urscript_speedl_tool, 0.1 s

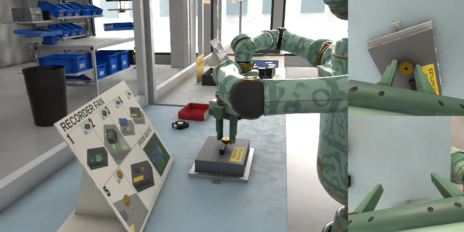R 250 345 1246, 1 100 -1, 95 -1 -30, 110. L 156 401 1016, 0 100 1, 68 1 -74, 40. Camera 1350, -1 30 95, 100 3 0

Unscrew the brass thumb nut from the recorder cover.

speedl(in_tool([0.000, 0.000, 0.000, 0.00, 0.00, 0.00]), a=5) # right
rq_move(0) # right
speedl(in_tool([-0.006, 0.007, 0.001, 0.08, 0.03, 2.06]), a=5) # left
rq_move(162) # left
